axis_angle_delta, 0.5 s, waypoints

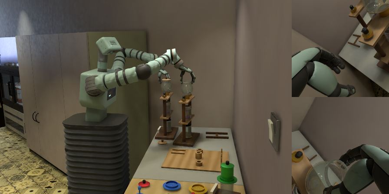R 596 43 395, 0 0 -100, 99 13 0, 51, tips 12 6 105, 18 69 105, 4 69 105. L 396 361 344, -1 0 -100, -97 25 0, 38, tips 13 -14 105, 18 -64 105, 3 -64 105. Base. Camera 736 -1928 697, -20 96 -20, 98 20 -3

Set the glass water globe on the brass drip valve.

right position: -0.1 0.0 -2.3; rotation: 0.03 0.94 0.34 0.2; gripper: 3.6; thumb: 0.2 1.8 -0.1; index: -0.1 -1.1 -0.2; middle: 0.0 -0.8 -0.2
left position: 0.0 0.0 0.0; thumb: 0.0 0.0 0.0; index: 0.0 0.0 0.0; middle: 0.0 0.1 0.0
base: 0.0 0.0 0.0
